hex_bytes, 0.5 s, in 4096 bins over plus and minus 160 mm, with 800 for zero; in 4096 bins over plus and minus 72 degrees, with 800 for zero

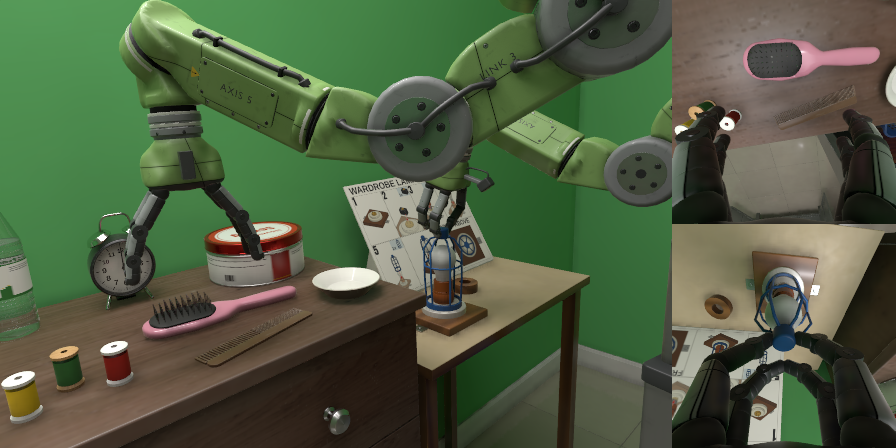R 190 222 911, -22 95 21, -70 0 -71, 18, tips 18 -17 145, 18 17 145, -18 4 145, -18 -5 145. L -188 152 546, 0 100 0, 89 0 45, 126, tips 18 74 147, 18 -74 147, -18 -74 147, -18 74 147. Base. Camera 419, -2 22 98, 100 7 0

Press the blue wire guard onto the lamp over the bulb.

80B7FF821800800800D507FD64A8F7800A5698F800A279C68005DB9B77FA8007FE800800800000800800800800800800800800800800800800800800800
